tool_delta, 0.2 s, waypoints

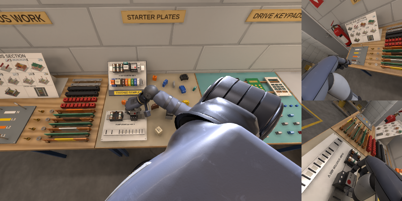R -106 662 331, -1 100 2, -100 -1 -2, 20, tips 15 23 124, 17 72 126, 6 45 62, -10 43 56, -22 41 51. L -567 296 1, 0 100 0, 70 0 -72, 96, tips 15 12 123, 21 -106 124, 4 -106 125, -13 -107 122, -28 -104 102. Base. Head -44 57. Camera 727, 0 84 54, 100 0 0

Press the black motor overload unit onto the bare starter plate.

R501500498500501500502t499498500i498502500m500500500r500500500l501500500 L501499500500500500500 B500500500
